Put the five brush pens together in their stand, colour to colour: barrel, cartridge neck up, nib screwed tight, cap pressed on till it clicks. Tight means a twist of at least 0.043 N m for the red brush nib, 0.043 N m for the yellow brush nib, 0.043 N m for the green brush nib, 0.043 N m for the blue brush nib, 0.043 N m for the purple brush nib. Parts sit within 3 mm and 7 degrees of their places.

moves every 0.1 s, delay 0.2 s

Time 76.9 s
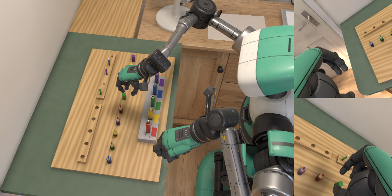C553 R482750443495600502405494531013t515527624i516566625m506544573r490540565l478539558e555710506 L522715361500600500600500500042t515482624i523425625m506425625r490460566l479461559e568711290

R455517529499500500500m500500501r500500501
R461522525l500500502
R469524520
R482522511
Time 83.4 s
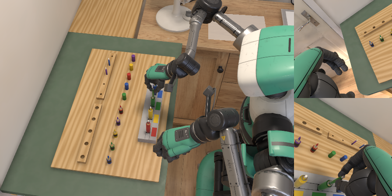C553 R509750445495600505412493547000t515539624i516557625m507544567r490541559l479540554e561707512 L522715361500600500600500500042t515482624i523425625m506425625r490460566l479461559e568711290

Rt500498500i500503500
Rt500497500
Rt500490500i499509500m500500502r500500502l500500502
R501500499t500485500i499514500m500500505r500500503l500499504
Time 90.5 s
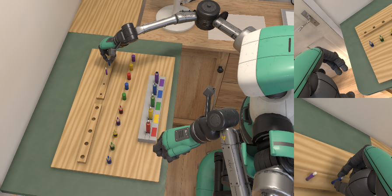C553 R460771504498600503412497547000t515536625i517556626m507543574r490540566l478539560e564722519 L522715361500600500600500500042t515482624i523425625m506425625r490460566l479461559e569711290

Rt501506499i501495499m500500497l501500497
R500499500m500500497r500500497
R500494500m500500497r500500497l500500498
R501488499m500500497l500500498
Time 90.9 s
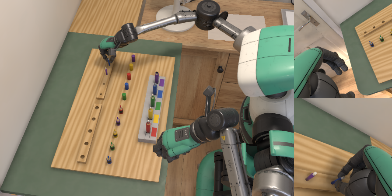C553 R460771504498600503412497548000t515537624i516555625m507543571r490540564l479539558e564722519 L522715361500600500600500500042t515482624i523425625m506425625r490460566l479461559e569711290

R505481496
R510476491500501500500t500505498m500501498r500501498l500501498
R520474483500502500500
R530475474500503500500
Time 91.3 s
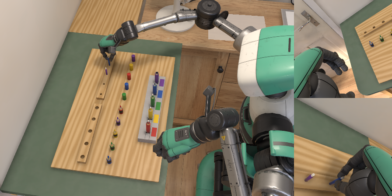C553 R461767503498600503412497548000t515537624i517555626m507543568r490540561l479540555e565720519 L522715361500600500600500500042t515482624i523425625m506425625r490460566l479461559e569711290

R537477469500504500500
R539479467500504500500e512487507
R541482466500504499500
R541484465499504499500
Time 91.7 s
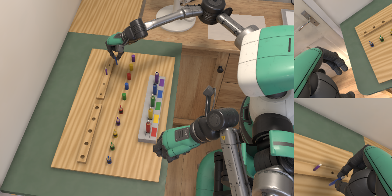C553 R471757494497600503414496551000t515537624i517555626m507544567r490541559l478541554e569716523 L522715361500600500600500500042t515482624i523425625m506425625r490460566l479461559e569711290

R541485464499504499500
R541485465500504499500
R542486464500504499500
R541487464500504499500
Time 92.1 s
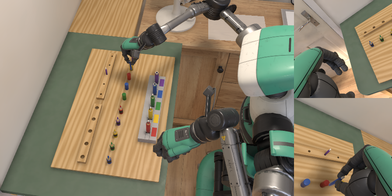C553 R488750480496600502417496556000t515537624i517555626m507544567r490541559l478541554e572712524 L522715361500600500600500500042t515482624i523425625m506425625r490460566l479461559e569711290

R538489467499503499500
R532492473500503499500e493490492
R522497481500502499500e497488493
R513500488t502505499i501494498r500501499e498490495
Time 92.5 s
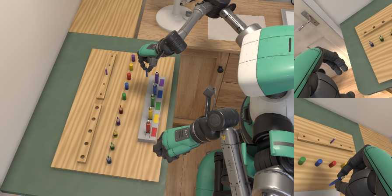C553 R504745466496600503420495560000t515537624i517555626m507544567r490541559l479541554e571709522 L522715361500600500600500500042t515482624i523425625m506425625r490460566l479461559e569711290

R506502495e500495498
hold
hold
R500499500
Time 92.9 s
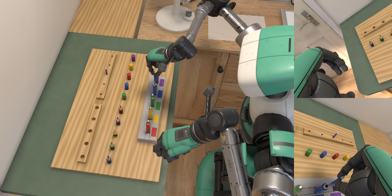C553 R510744461497600503422496562000t516537624i517555626m507544567r490541559l479541554e570705520 L522715361500600500600500500042t515482624i523425625m506425625r490460566l479461559e569711290

hold
hold
R501504499503500502500
R502508498506500504500e496495494
R502508498505500503500e498491494
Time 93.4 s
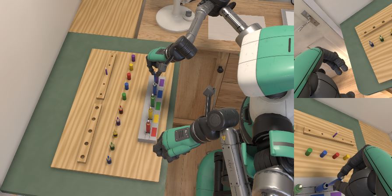C553 R511744461497600503422496562000t516537624i517555626m507544567r490542559l479540554e570705520 L522715361500600500600500500042t515482624i523425625m506425625r490460566l479461559e569711290

R501504499e501492497
R501503500
R500503500500500500500
hold
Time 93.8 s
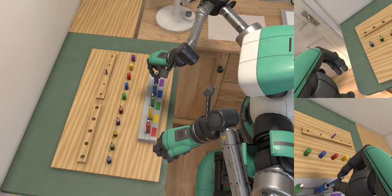C553 R511747460493599508422490562000t516537624i517555626m507544567r490542559l479540554e570702519 L522715361500600500600500500042t515482624i523425625m506425625r490460566l479461559e569711290

hold
hold
hold
hold
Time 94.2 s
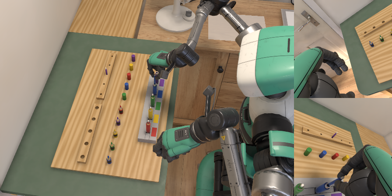C553 R511748460493599508422489562000t516537624i517555626m507544567r490542559l479540554e569702519 L522715361500600500600500500042t515482624i523425625m506425625r490460566l479461559e568711290

R501501500
R501502500
R501503501
R500504500
R500504500
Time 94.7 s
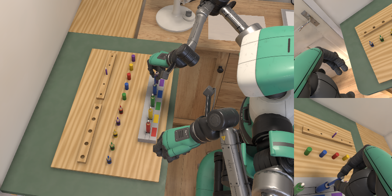C553 R511748460493599508422489561000t516537624i517555626m507544567r490542559l479540554e569703519 L522715361500600500600500500042t515482624i523425625m506425625r490460566l479461559e568711290

hold
hold
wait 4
R500499501
hold
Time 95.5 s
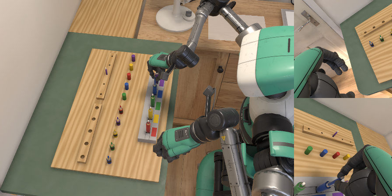C553 R511750460493599508422490561000t516537624i517555626m507544567r490542559l479540554e569703519 L522715361500600500600500500042t515482624i523425625m506425625r490460566l479461559e568711290

hold
R501500500
Rt501504499i500496499
R500499500t500501500i500499500
Rt500499500i500501500
